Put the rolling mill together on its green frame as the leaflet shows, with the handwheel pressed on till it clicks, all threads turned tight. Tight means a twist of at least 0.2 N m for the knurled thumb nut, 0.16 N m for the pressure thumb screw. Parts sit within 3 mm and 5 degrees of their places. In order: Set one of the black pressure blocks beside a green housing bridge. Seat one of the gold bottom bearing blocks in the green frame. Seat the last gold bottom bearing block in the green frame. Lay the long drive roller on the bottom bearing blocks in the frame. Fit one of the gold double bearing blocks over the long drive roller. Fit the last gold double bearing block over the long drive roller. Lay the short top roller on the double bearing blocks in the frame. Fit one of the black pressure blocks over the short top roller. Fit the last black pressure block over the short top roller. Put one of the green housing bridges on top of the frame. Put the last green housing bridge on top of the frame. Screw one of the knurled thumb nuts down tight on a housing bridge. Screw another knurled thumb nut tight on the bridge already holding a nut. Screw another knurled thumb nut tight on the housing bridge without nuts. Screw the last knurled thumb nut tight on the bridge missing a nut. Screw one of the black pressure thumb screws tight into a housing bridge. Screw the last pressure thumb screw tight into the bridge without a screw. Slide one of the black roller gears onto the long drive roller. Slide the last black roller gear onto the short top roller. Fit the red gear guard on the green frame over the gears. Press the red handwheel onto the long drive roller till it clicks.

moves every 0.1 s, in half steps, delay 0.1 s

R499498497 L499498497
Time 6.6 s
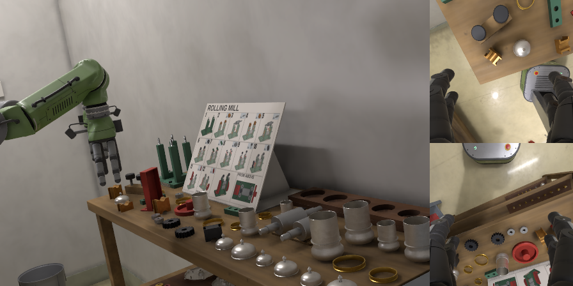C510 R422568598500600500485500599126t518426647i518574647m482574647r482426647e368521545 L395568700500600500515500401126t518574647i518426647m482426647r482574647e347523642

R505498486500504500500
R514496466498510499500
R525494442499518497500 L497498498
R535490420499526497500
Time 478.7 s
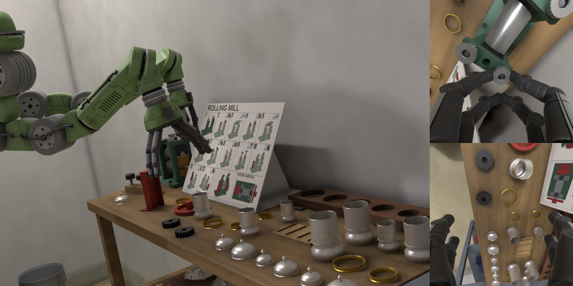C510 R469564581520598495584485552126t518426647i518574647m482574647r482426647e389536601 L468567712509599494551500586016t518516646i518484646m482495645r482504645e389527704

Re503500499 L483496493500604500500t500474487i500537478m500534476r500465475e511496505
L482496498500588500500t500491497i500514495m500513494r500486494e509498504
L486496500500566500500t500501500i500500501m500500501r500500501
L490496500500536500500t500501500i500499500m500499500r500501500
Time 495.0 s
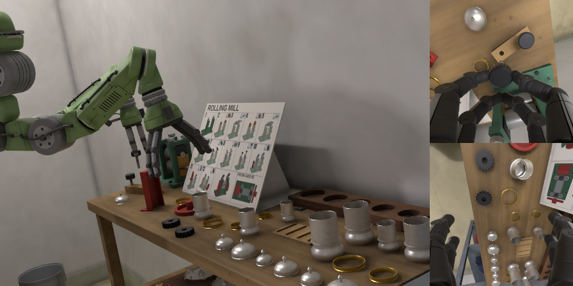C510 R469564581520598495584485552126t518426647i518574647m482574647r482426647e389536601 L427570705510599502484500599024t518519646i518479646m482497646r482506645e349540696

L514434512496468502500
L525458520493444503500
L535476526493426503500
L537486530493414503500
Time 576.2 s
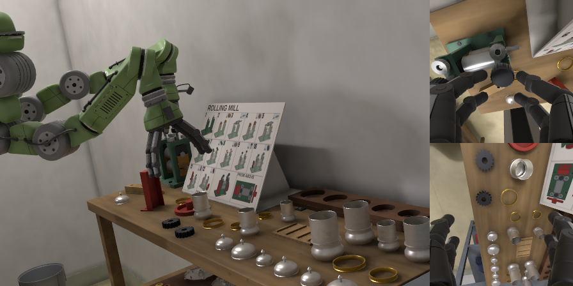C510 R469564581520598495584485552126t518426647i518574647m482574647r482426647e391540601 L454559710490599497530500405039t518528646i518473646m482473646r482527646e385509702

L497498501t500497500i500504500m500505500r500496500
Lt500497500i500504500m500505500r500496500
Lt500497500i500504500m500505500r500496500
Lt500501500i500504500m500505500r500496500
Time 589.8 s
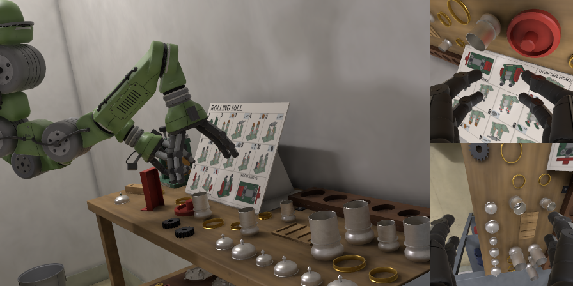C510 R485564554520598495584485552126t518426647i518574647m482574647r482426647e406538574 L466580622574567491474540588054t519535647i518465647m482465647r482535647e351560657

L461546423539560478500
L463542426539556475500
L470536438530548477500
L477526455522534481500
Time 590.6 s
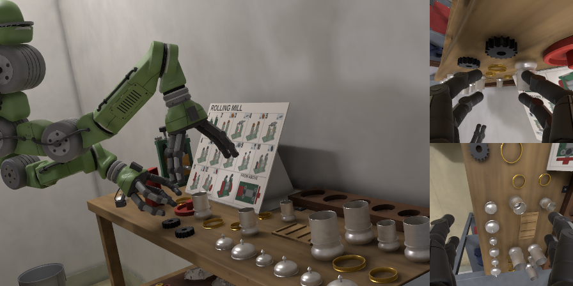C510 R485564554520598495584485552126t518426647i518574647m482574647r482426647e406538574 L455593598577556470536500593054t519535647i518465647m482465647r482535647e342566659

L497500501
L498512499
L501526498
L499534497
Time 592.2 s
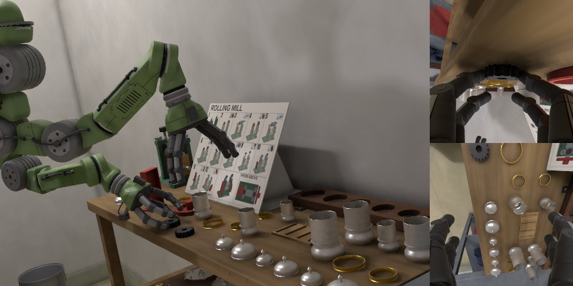C510 R485564554520598495584485552126t518426647i518574647m482574647r482426647e406538574 L456603598577556469537500593042t519529647i518472647m482478647r482523647e342567658

Lm500506500r500495500
R497498501 Lm500506500r500495500
Lm500506500r500495500
Lm500506500r500495500
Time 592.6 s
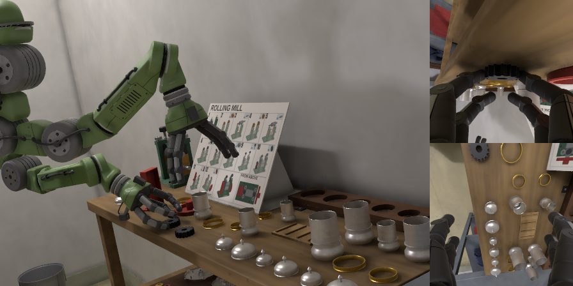C510 R485564554520598495584485552126t518426647i518574647m482574647r482426647e406538574 L456603598577556469537500593042t519529647i518472647m482485647r482517647e342567658

Lm500506500r500495500
Lm500506500r500495500
Lm500506500r500495500
Lr500494500
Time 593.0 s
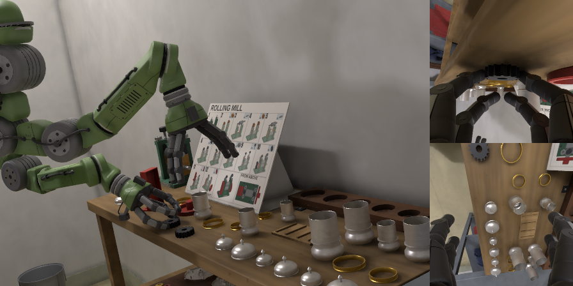C510 R485564554520598495584485552126t518426647i518574647m482574647r482426647e406538574 L456603598577556469537500593042t519529647i518472647m482492647r482511647e342567658

Lr500494500
Lt500498499i500502499m500503499r500498499
Lt500492498i500511497m500511495r500491495
Lt500487496i500519494m500519490r500484491
Lt500484495i500523492m500522487r500480488
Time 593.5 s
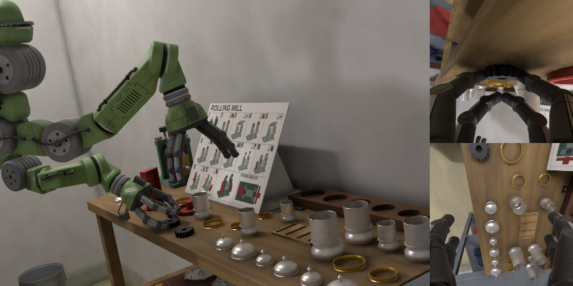C510 R485564554520598495584485552126t518426647i518574647m482574647r482426647e406538574 L456603598577556469537500593039t519528646i518473646m482496647r482507646e342567658

Li500522493r500480489
Li500522493
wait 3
L499496502
L499488502
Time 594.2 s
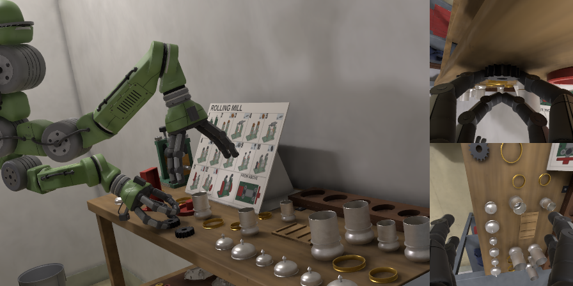C510 R485564554520598495584485552126t518426647i518574647m482574647r482426647e406538574 L456603598577556469537500593037t519527646i518474646m482496646r482507646e342567658

L497478501
L497468501
L497458501
L497456501
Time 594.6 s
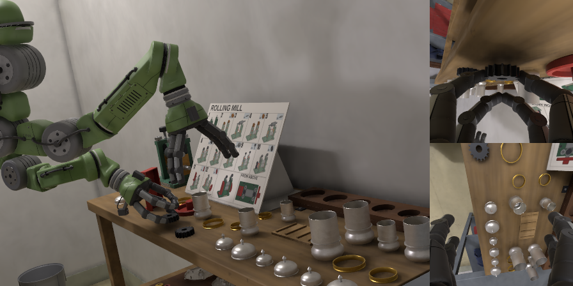C510 R485564554520598495584485552126t518426647i518574647m482574647r482426647e406538574 L456598598577556469537500593037t519527646i518474646m482496646r482507646e342566659

L497462501
L498476499
L497490501
L497496501
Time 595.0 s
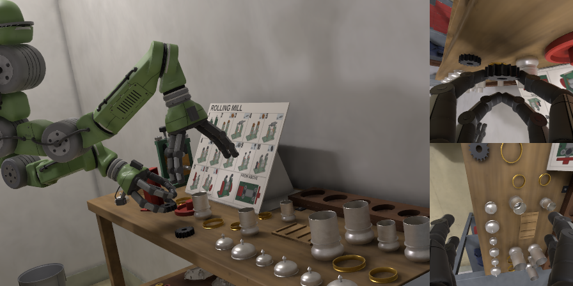C510 R485564554520598495584485552126t518426647i518574647m482574647r482426647e406538574 L456592598577556469537500593037t519527646i518474646m482496646r482507646e343565658

hold
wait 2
L497474501
L497446501
L497418501
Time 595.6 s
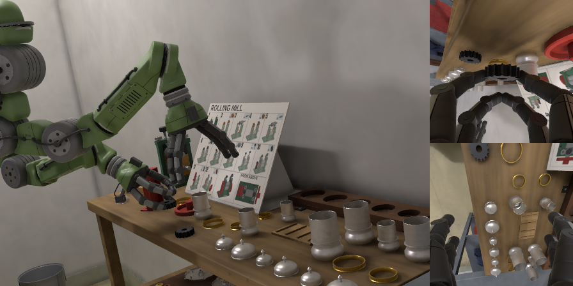C510 R485564554520598495584485552126t518426647i518574647m482574647r482426647e406539574 L456588598577556469537501593037t519527646i518474646m482496646r482507646e343565658

L499402502
L499392502500498500500
L498390503499496502500
L495392514497494505500
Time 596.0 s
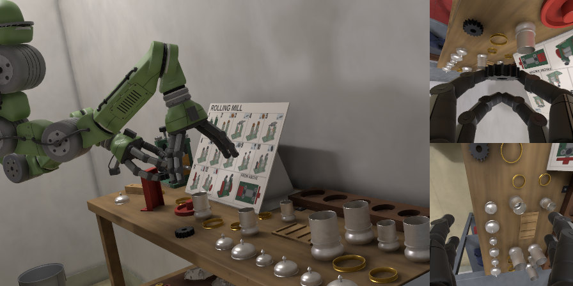C510 R485564554520598495584485552126t518426647i518574647m482574647r482426647e406538574 L456568598577556470536501593037t519527646i518474646m482496646r482507646e346561656

L495400525494490508500
L492420543492482516500
L491442559488476521500
L488468581482466526500e518476505
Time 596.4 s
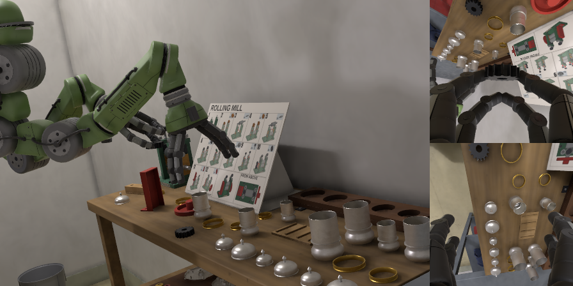C510 R485564554520598495584485552126t518426647i518574647m482574647r482426647e406538574 L455549605575561474526508596037t519527646i518474646m482496646r482507646e351554654

L485486596479456531500
L484494605477452533500
L485498608476452532500
L485498611476452532500
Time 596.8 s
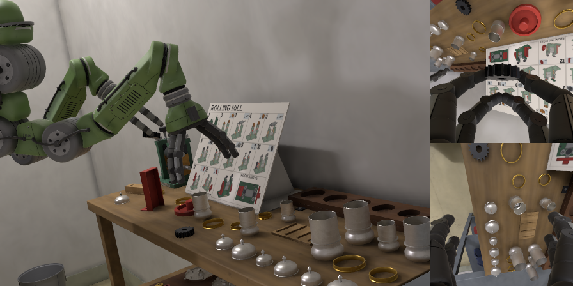C510 R485564554520598495584485552126t518426647i518574647m482574647r482426647e406538574 L452546626566574485493526596037t519527646i518474646m482496646r482507646e354548656

L485498611474452531500
L483498610474452528500e515474525
L483498610474454528500e524484529
L485498611473454525500e528484534
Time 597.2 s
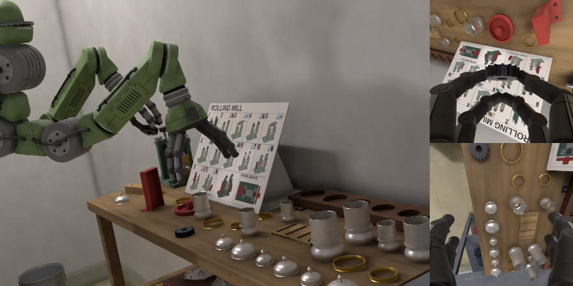C510 R485564554520598495584485552126t518426647i518574647m482574647r482426647e406539574 L449546649553584490455538581037t519527646i518474646m482496646r482507646e355542662

Re500502500 L485498611473454525500e524478536
L484500612471456524500
L484498612473456522500e520474545
L483498610472458520500
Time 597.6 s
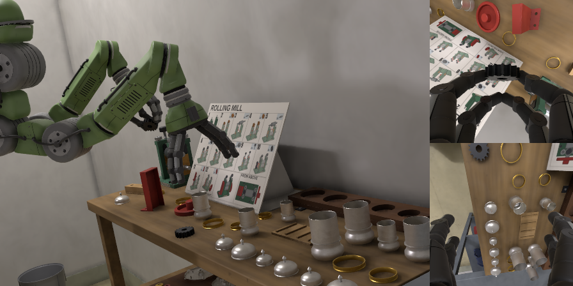C510 R485564554520598495584485552126t518426647i518574647m482574647r482426647e406539574 L446547673541590487425541552037t519527646i518474646m482496646r482507646e360537669

Re500502500 L483498610472458520500e518470548
L482498611472460517500
L482498611473460515500
Re502502501 L482498609473460515500e514468558
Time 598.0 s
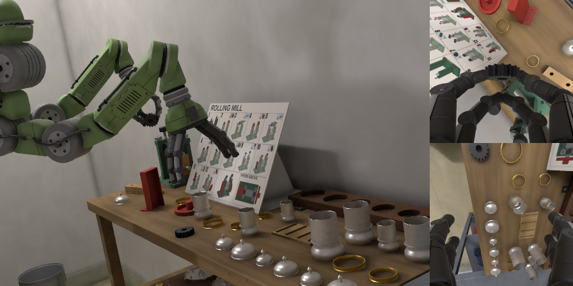C510 R485564554520598495584485552126t518426647i518574647m482574647r482426647e406539574 L443546697533592478409537518037t519527646i518474646m482496646r482507646e363531680

L482498609472462512500
L483498610473464511500
L482498609473464511500
L482500609474464509500
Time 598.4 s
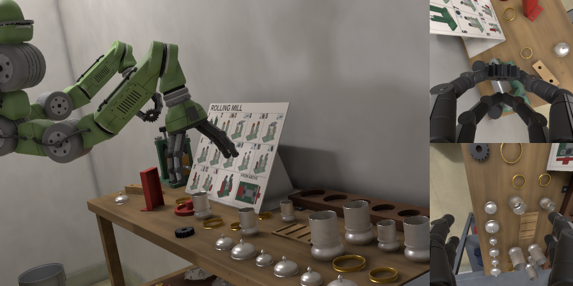C510 R485564554520598495584485552126t518426647i518574647m482574647r482426647e406539574 L440546720531589467405528484037t519527646i518474646m482496646r482507646e366523693

L481500606476466508500
L484508595478470504500
L486520580483476503500
L490544561486482503500
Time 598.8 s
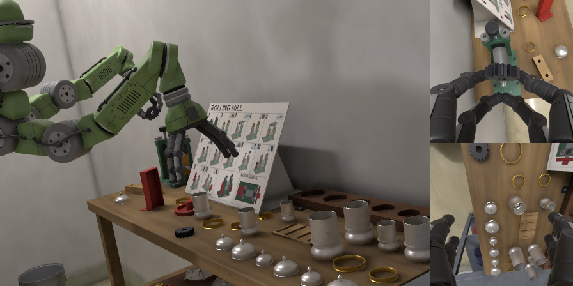C510 R485564554520598495584485552126t518426647i518574647m482574647r482426647e406539574 L436548742535584458411516458037t519527646i518474646m482496646r482507646e367515708

L492566543492486502500
L495590525494490501500
Re502498501 L498602513e500570507
L499608504501498498500
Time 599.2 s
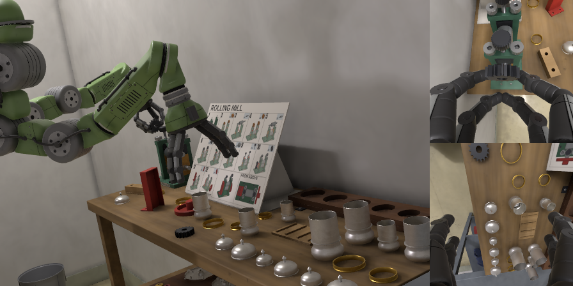C510 R485564554520598495584485552126t518426647i518574647m482574647r482426647e406539574 L435563750537581455414511449037t519527646i518474646m482496646r482507646e367520716

L499610497
L501606496503500499500
L499600494
L500576493
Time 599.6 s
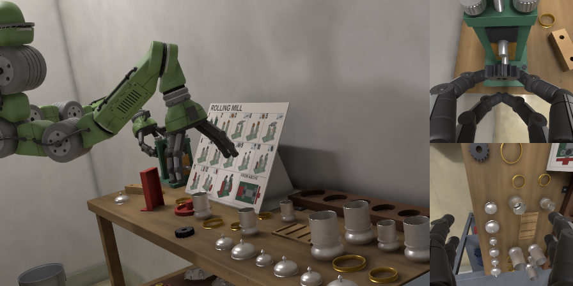C510 R485564554520598495584485552126t518426647i518574647m482574647r482426647e406539574 L435586751537581455415511449037t519527646i518474646m482496646r482507646e367534716

L504552491
L508526484
L510508478
L507498483
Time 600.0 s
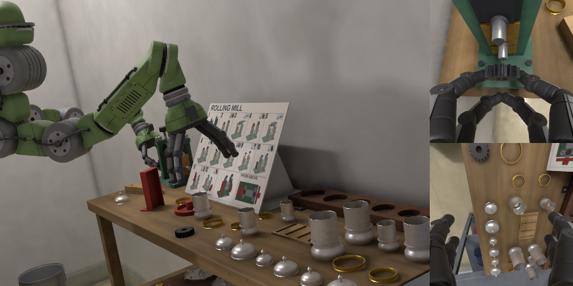C510 R485564554520598495584485552126t518426647i518574647m482574647r482426647e406539574 L436596749537581456415511449037t519527646i518474646m482496646r482507646e367539715

hold
hold
hold
hold
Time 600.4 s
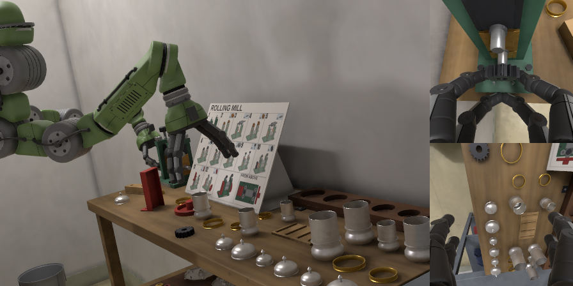C510 R485564554520598495584485552126t518426647i518574647m482574647r482426647e406539574 L437596748537582456415511449037t519527646i518474646m482496646r482507646e367540713

hold
L501498496
hold
hold
hold
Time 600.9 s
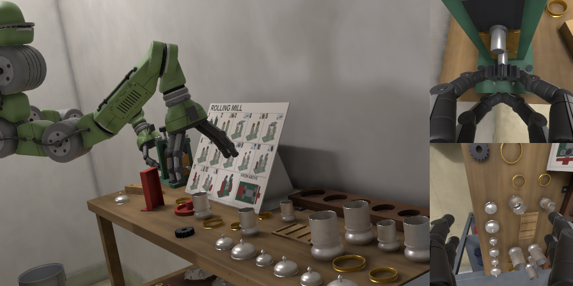C510 R485564554520598495584485552126t518426647i518574647m482574647r482426647e406539574 L437596747537582456415511449037t519527646i518474646m482496646r482507646e367540713

L502498494498500499500
L503498488
L505498486498500499500
L505496486
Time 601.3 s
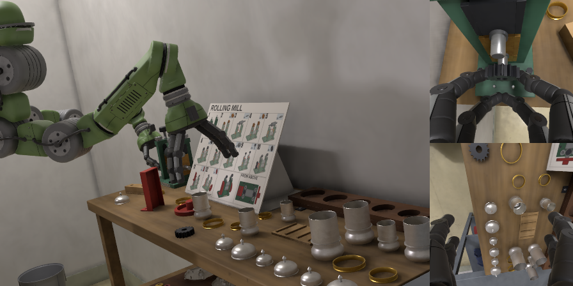C510 R485564554520598495584485552126t518426647i518574647m482574647r482426647e406539574 L438596746538581455415511449037t519527646i518474646m482496646r482507646e367540713

hold
hold
hold
L502498494
L506500487498500499500
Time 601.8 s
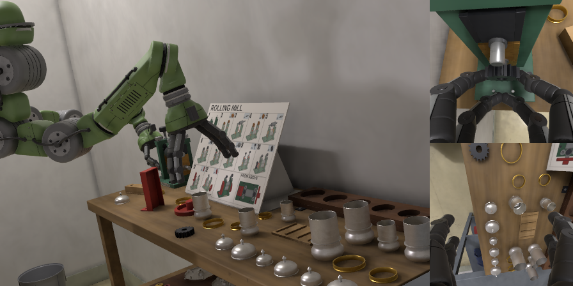C510 R485564554520598495584485552126t518426647i518574647m482574647r482426647e406539574 L439596744538581455415511449037t519527646i518474646m482496646r482507646e368541712

L507498486
L506498487
hold
hold
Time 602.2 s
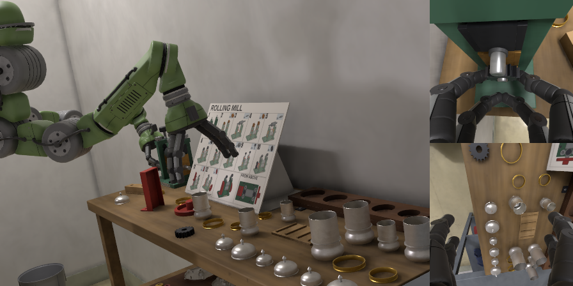C510 R485564554520598495584485552126t518426647i518574647m482574647r482426647e406539574 L441596742538581455415511449037t519527646i518474646m482496646r482507646e368541711

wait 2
Lt500488497i500516496m500516492r500485493
L501500496t500496499i500506499m500506498r500495498
Lt500501500i500499500m500499500r500501500
Lt500501500i500499500r500501500
Lt500501500i500498500m500498500r500501500
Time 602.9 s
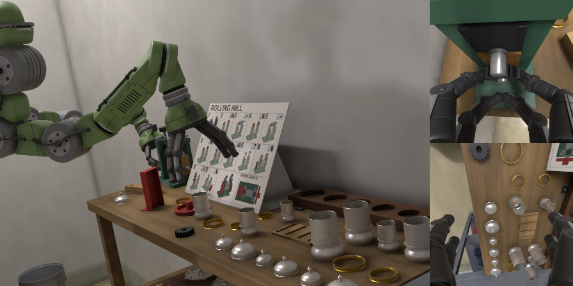C510 R485564554520598495584485552126t518426647i518574647m482574647r482426647e406539574 L441596742538580454415511449039t518529646i518474646m482495647r482508646e368541711

Lt500502500i500498500m500498500r500502500
Lt500505500i500495500m500493500r500507500
L497494501t500512500i500489500m500482500r500518500
L489480509t500510500m500477500r500523500
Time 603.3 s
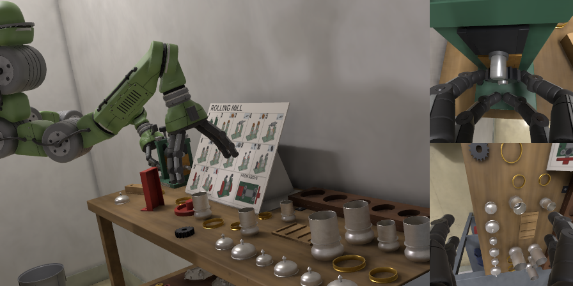C510 R485564554520598495584485552126t518426647i518574647m482574647r482426647e406539574 L441596742538580454415511449045t518532646i518471646m482492647r482511646e368541711

L482466516t500499500i500499500m500484500r500514500
L476454518500498500500t500501500i500498500m500486500r500511500
L472444512499496502500t500500501i500499500r500506500
L470432494495490507500t500501500i500500501e486482493
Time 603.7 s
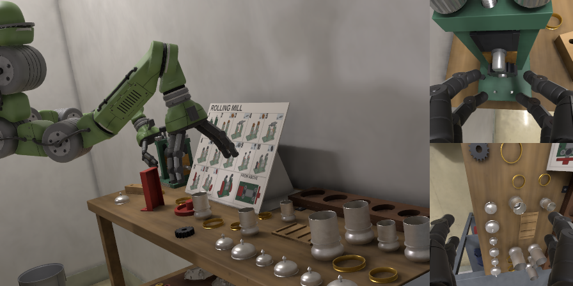C510 R485564554520598495584485552126t518426647i518574647m482574647r482426647e406539574 L438590745538581455415512448058t518538647i518464646m482471647r482531646e367539712

L471424475493484510500t500497500i500502500
L467414463489480512500t500496500
L465410455488478514500
L471410451489480512500t500498500
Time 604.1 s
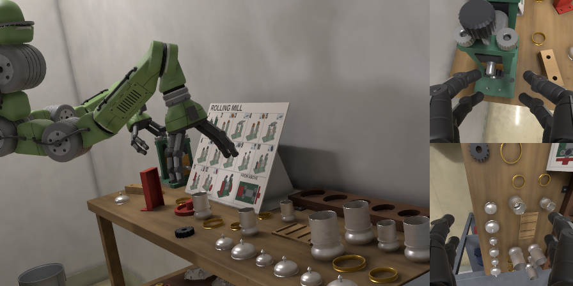C510 R485564554520598495584485552126t518426647i518574647m482574647r482426647e406539574 L432574741539581456421504439057t518537647i518464647m482466647r482535646e362534707

L478416444492486512500
L492434441494492508500
L506456438497500505500e500488471
L522478433502510501500
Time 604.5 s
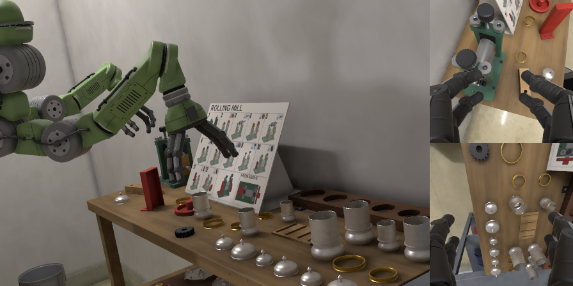C510 R485564554520598495584485552126t518426647i518574647m482574647r482426647e406539574 L427557730538582457429496429055t518535647i518465646m482466647r482535646e357525698

L536494423507518497500
L541500412511524495500
L541504404513528492500
L537506399513532487500
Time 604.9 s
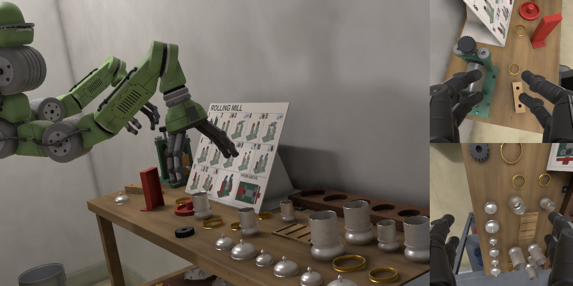C510 R485564554520598495584486552126t518426647i518574647m482574647r482426647e406539574 L434555714534584458422500438055t518535647i518465646m482466647r482535646e359527691

L534510397516536484500
L529512397517540482500
L527514397515542481500
L523516399515542479500
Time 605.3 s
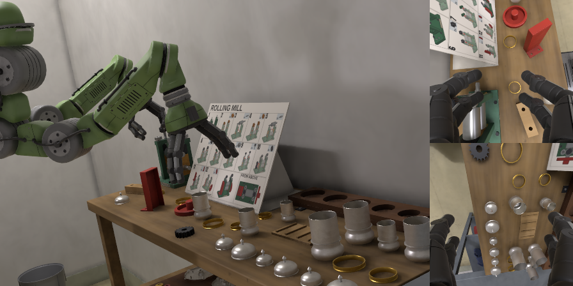C510 R485564554520598495584486552126t518426647i518574647m482574647r482426647e406539574 L442557692532586459409516461055t518535647i518465646m482466647r482535646e360533682

L521518398516544477500
L517520398517546475500
L515520396518548474500
L512520397518550474500
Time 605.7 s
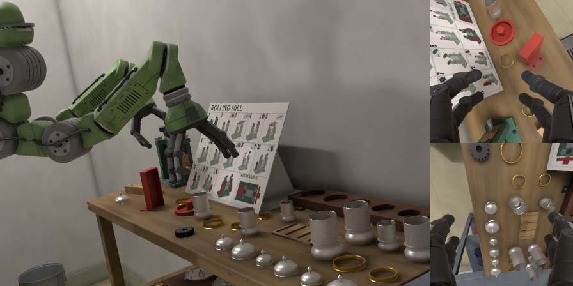C510 R485564554520598495584486552126t518426647i518574647m482574647r482426647e406539574 L447561669533585460406534496055t518535647i518465646m482466647r482535646e360541674

L509522397516552472500
L507524398516552472500
L504524399517554471500
L502524397517554468500
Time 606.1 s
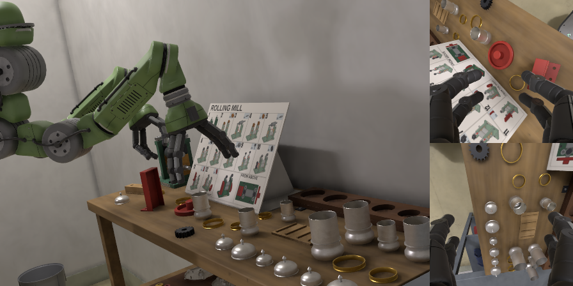C510 R485564554520598495584486552126t518426647i518574647m482574647r482426647e406539574 L449566647534584459421549536055t518535647i518465646m482466647r482535646e359548668

L501526399515554467500
L499528398518556466500
L498528400518556466500
L497530398516556465500
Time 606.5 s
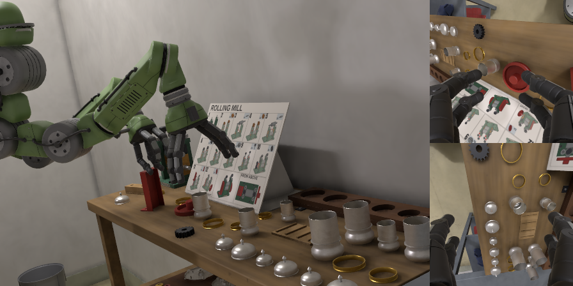C510 R485564554520598495584485552126t518426647i518574647m482574647r482426647e406539574 L450572624536582455456557569054t518535647i518465646m482466647r482535646e359554662

L498530400516556462500
L506532402518560459500
L515534404522562457500
L527538407525562456500
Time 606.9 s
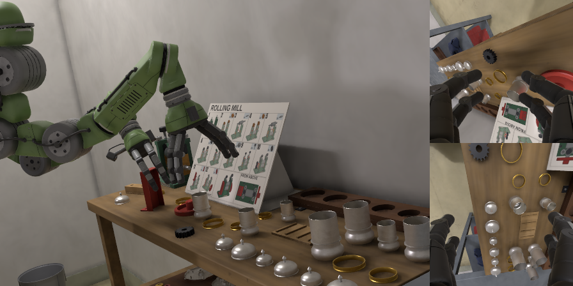C510 R485564554520598495584485552126t518426647i518574647m482574647r482426647e406539574 L451579602538578450506551586054t518535647i518465646m482466647r482535646e359558656

L537542414526564455500
L545542419526564455500
L550540427526562455500
L544532443521550461500
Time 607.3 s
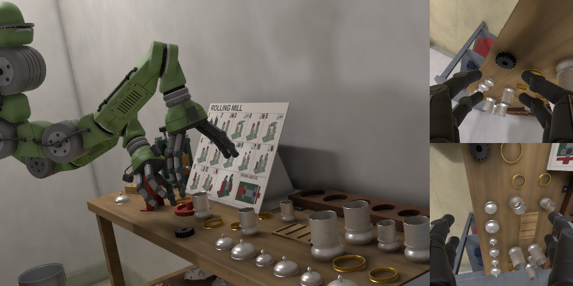C510 R485564554520598495584485552126t518426647i518574647m482574647r482426647e406539574 L459588582538576447559524577054t518535647i518465646m482466647r482535646e367559648

L531522461516536472500
L517510482508518484500
hold
L499498502
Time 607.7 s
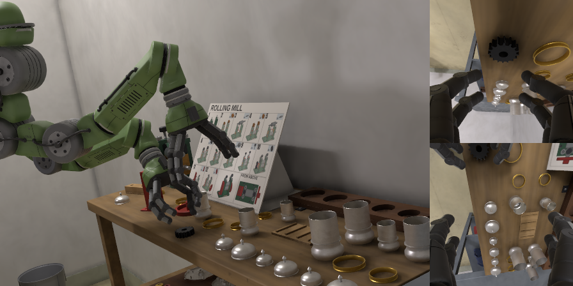C510 R485564554520598495584485552126t518426647i518574647m482574647r482426647e406539574 L466593572538575446581501558054t518535647i518465646m482466647r482535646e374556643

hold
L499502502
L498514503
L497528505
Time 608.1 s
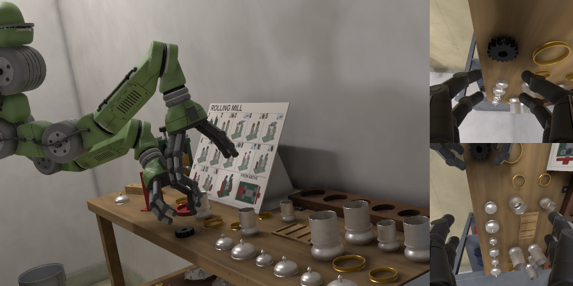C510 R485564554520598495584485552126t518426647i518574647m482574647r482426647e406539574 L466593573539574446581500559054t518535647i518465646m482466647r482535646e374556643

L497536505
L498534503
L499526502
L497518501t500497500i500503500m500503500r500497500
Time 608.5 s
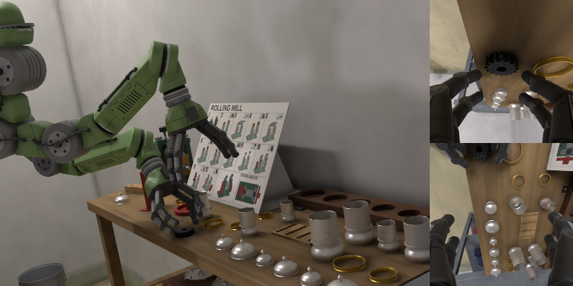C510 R485564554520598495584485552126t518426647i518574647m482574647r482426647e406539574 L466601573539575446581500559054t518535647i518465646m482466647r482535646e373558643

L497510501t500495500i500505500m500505500r500495500
Lt500495500m500505500
Lt500494500i500505500m500506500r500495500
Lt500494500i500505500m500506500r500495500
